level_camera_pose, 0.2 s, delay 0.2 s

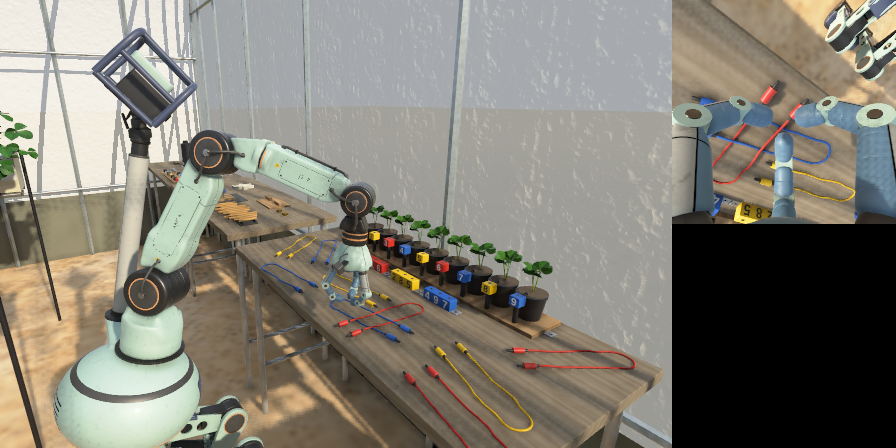R 26 466 870, -9 99 -5, -62 -2 78, 22, tips 0 -19 132, 17 10 132, -17 10 132. Base. Camera 561, 0 30 96, 100 1 0
R507617468491599495438498578022t500500500i500500500m500500500 B500500500

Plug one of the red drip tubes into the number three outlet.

R513627471468592476416484551023
